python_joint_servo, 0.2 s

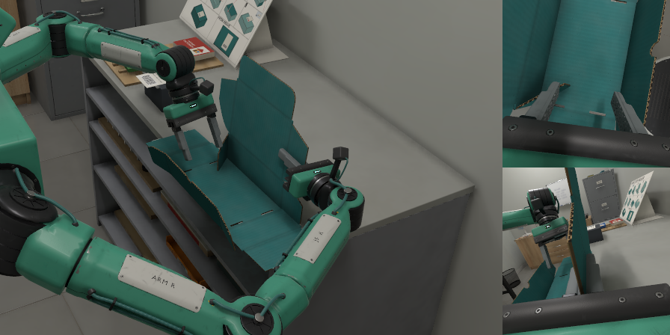R joints 60 38 -60 76 -24 61 -81, 680 -105 921, -3 100 4, 99 4 -10, 2. L joints 82 42 -81 108 90 -68 -22, 574 81 857, 12 -45 -88, -99 -8 -9, 74. Torso joints 488. Base. Camera -73 -1155 1777, 44 69 -57, 86 -51 5
right.servo_j([1.052, 0.669, -1.044, 1.323, -0.426, 1.070, -1.410])
right.gripper.move(0.002)
left.servo_j([1.435, 0.732, -1.415, 1.893, 1.577, -1.184, -0.378])
left.gripper.move(0.074)
torso.move(0.488)
base.move(0.000, 0.000, 0.000)

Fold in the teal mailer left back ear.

right.servo_j([1.041, 0.665, -1.052, 1.315, -0.428, 1.072, -1.409])
right.gripper.move(0.000)
left.servo_j([1.539, 0.772, -1.423, 1.983, 1.651, -1.295, -0.314])
torso.move(0.485)
